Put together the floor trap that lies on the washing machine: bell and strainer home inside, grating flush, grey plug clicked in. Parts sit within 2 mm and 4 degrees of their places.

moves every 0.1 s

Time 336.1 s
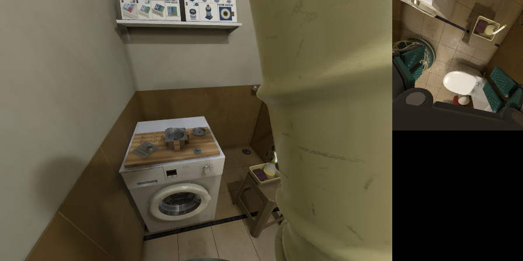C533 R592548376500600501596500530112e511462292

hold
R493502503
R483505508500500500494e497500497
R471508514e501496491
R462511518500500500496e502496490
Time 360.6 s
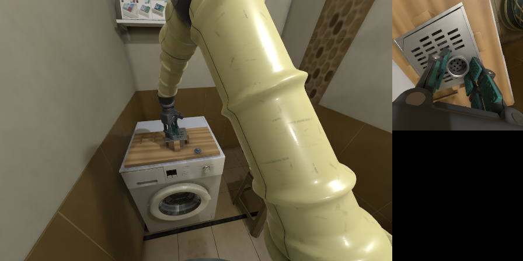C533 R462609408502600502449502414039e503479319

hold
hold
R500499500500500500500
hold
hold
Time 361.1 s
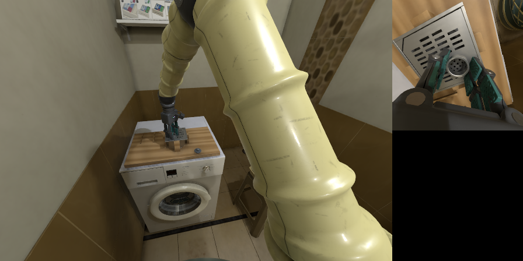C533 R462609408501600501449501414039e504480320

hold
R500500499500500500515
hold
hold
R499500500
hold
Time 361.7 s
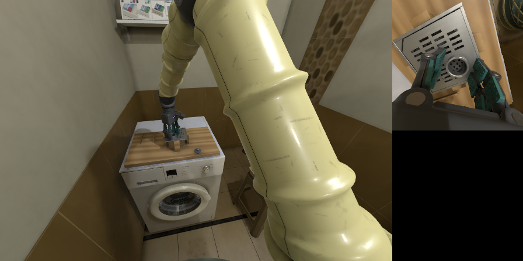C533 R462609408501600501449501414054e504480320

R500496500
R501490500
R504481498
R509474496499500501500
R523476492
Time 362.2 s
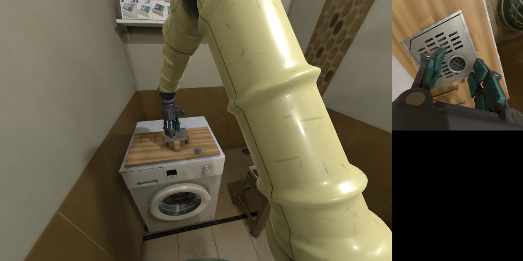C533 R464602407500600501449501414054e507476317

R539484486499500500503e529481487
R548492483e533480487
R550498482e532482487
R549504482
R547510483
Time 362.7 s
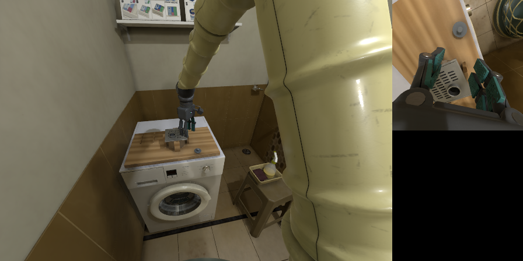C533 R488598399500600500449500414057e523466310

R536523487
R523537492
R510538496e500511519
R503528499
R500514499
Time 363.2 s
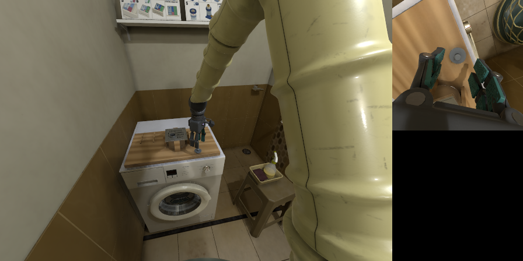C533 R500614395500600500449500414057e527469316

hold
R499500500
hold
hold
hold
R500507499500500500481
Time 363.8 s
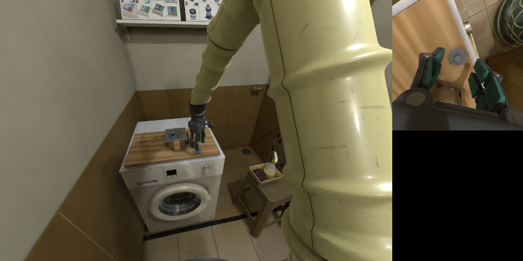C533 R500615395500600500449500414057e526470317

R500515499500500500475
R500519499
R500519499
R500515499
R500511500
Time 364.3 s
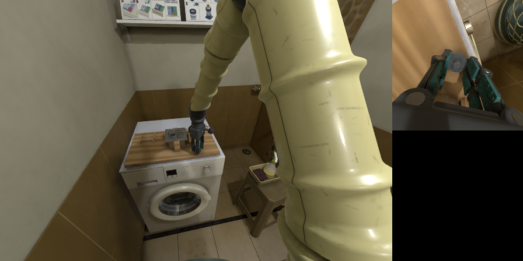C533 R500623394500600500449500414032e524473322

hold
hold
R500500499500500500490
R500500499500500500468
R499500500
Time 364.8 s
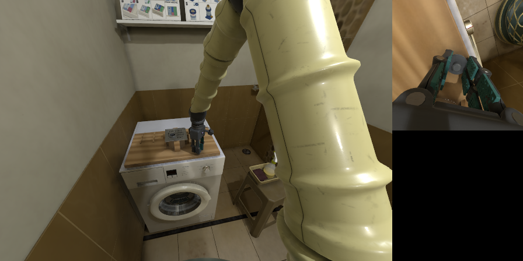C533 R500625394500600500449500414029e524474323

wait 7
R500501500
hold
hold
R500495500
R500488500
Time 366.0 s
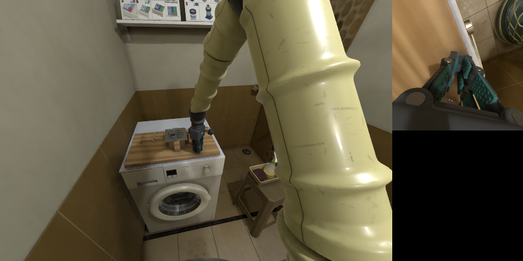C533 R500625395500600500449500414011e524474322

R500476499e509489487
R500466499
R500457500
R498453501
R489454504e504487478
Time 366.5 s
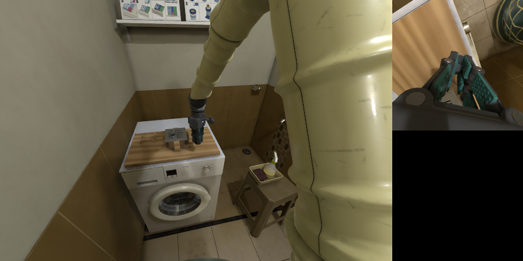C533 R499605395500600500449500414011e528466311

R478461508
R465477513
R455491516
R451499517e473514513
R451500517
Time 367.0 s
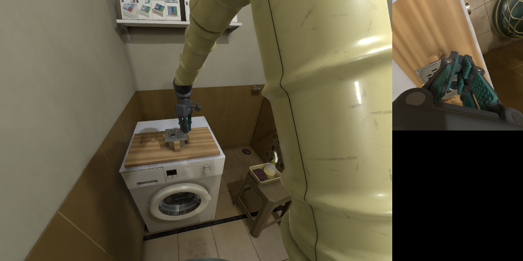C533 R480594401501600499449500414011e518468310

R455501516
R458504515
R470509510
R484512505
R495508502
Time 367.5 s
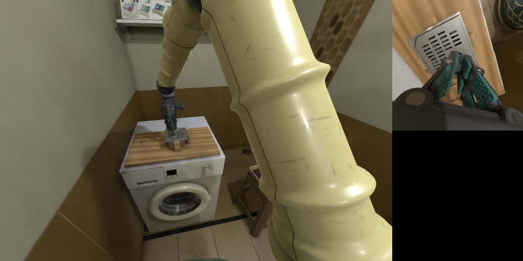C533 R463597407501600499449500414011e507476316

hold
hold
R500500499
R500501500
R500507500
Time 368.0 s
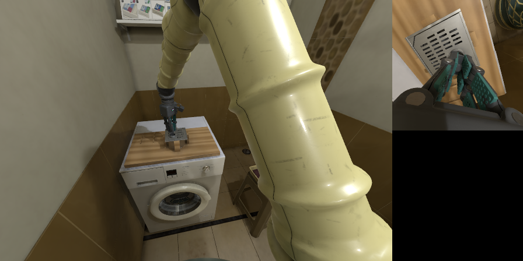C533 R462599408500600500449500414011e506476317

R500513500
R500513499e500503505
R500510500501501500500e501502504
R501508500e500502503
R500507499500500500500e499503503
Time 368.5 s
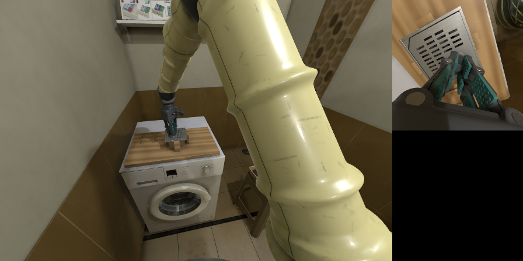C533 R462604408500600500449500414011e506478319

R499509499
R499508500
hold
hold
R499504499
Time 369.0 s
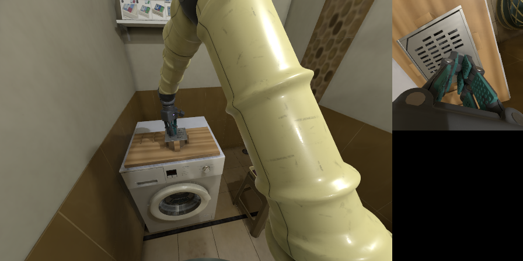C533 R462605408500600500449500414011e505478320

R499501499
R499499499
R499498499
R499497499
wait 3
R500499500
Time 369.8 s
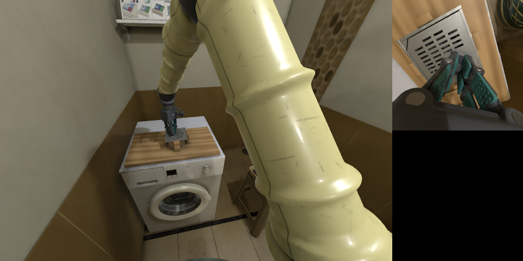C533 R462605408500600500449500414011e505478319

R500500500500500500519
hold
hold
hold
R500499499
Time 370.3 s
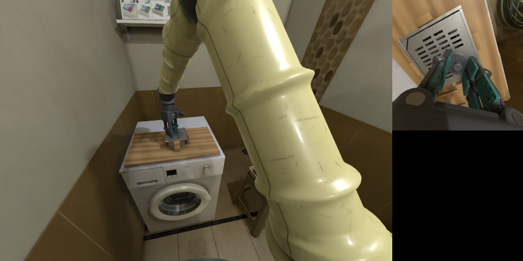C533 R462605408500600500449500414030e505478319

R500494499
R500487500
R500477500
R503468498500500500511
R511460494e516482482
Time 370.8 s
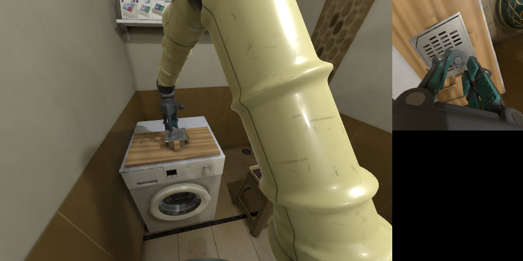C533 R463594407500600500449500414035e507475315

R520455489500500500524e523478477
R527457485e525477474
R529463484499500500507
R524472486
R517481490
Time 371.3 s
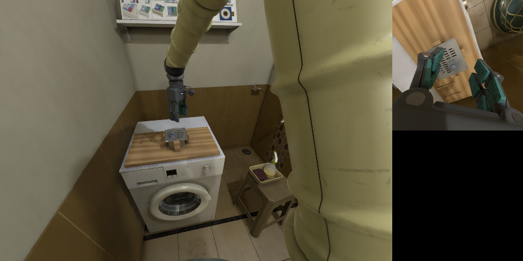C533 R475575401500600500449500414060e519463302

R508491495
R502498499
hold
hold
hold
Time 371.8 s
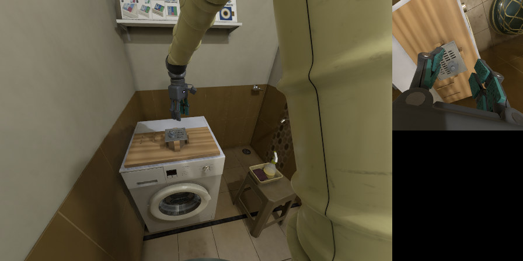C533 R477573399500600500449500414060e520462300

hold
hold
hold
hold
hold
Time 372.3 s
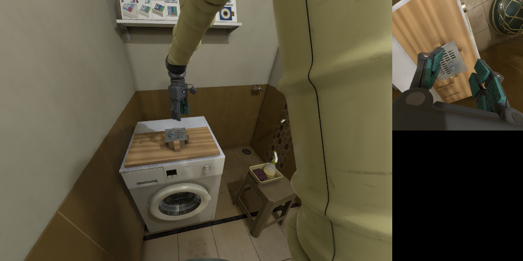C533 R477573399500600500449500414060e520462300

done
